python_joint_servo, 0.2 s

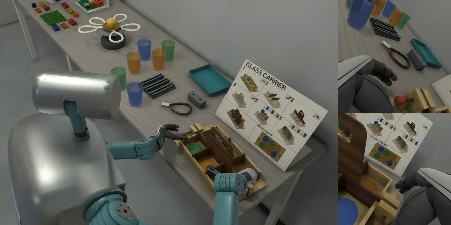R joints 58 46 -48 114 37 -70 54, 583 -183 78, 12 20 -97, 99 4 13, 96, tips 16 -12 123, 21 106 124, 4 106 125. L joints 19 10 -43 120 -49 -92 151, 524 158 57, 93 -16 -33, -7 -96 27, 74, tips 15 -2 125, 21 -91 126, 4 -91 126. Torso joints 209. Base. Camera 32 -638 1086, 34 63 -70, 88 -47 1
right.servo_j([1.008, 0.795, -0.835, 1.981, 0.641, -1.222, 0.947])
right.gripper.move(0.096)
right.move_thumb(0.016, -0.012, 0.123)
right.move_index(0.021, 0.106, 0.124)
right.move_middle(0.004, 0.106, 0.125)
left.servo_j([0.337, 0.180, -0.743, 2.102, -0.854, -1.612, 2.639])
left.gripper.move(0.074)
left.move_thumb(0.015, -0.002, 0.125)
left.move_index(0.021, -0.091, 0.126)
left.move_middle(0.004, -0.091, 0.126)
torso.move(0.209)
base.move(0.000, 0.000, 0.000)

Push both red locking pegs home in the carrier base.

right.servo_j([1.008, 0.795, -0.835, 1.981, 0.640, -1.221, 0.947])
right.move_index(0.021, 0.105, 0.124)
right.move_middle(0.005, 0.106, 0.125)
left.servo_j([0.368, 0.258, -0.749, 2.147, -0.763, -1.591, 2.505])
left.gripper.move(0.096)
left.move_thumb(0.015, 0.012, 0.123)
left.move_index(0.021, -0.105, 0.124)
left.move_middle(0.004, -0.107, 0.125)
